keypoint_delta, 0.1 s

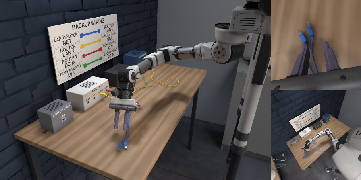R -69 534 757, -13 80 -58, -98 1 22, 26. Base. Camera 597, 0 43 90, 100 1 0

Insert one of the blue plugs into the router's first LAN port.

R495509486508500500507500496 B500500500
